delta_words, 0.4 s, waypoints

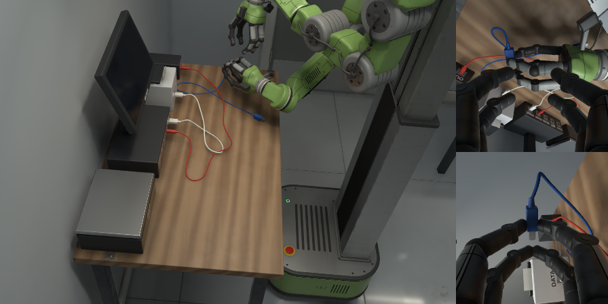R 58 970 1310, -69 9 72, 7 100 -7, 7, tips 19 -11 147, 18 12 147, -18 6 145, -18 -5 146. L 99 874 1305, -17 97 -16, 62 -2 -79, 43, tips 18 29 147, 18 -29 147, -18 -29 146, -18 29 146. Base. Camera 1086, 4 73 68, 100 -6 0

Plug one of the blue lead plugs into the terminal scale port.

R down 1 away 1 tipaway 0 close 7t500515493i500478490m500483491r500517491 L right 4 down 27 away 60 tipaway 1 ccw 3 tipleft 2 close 1t500499500i500501500m500501500r500499500 B500500500
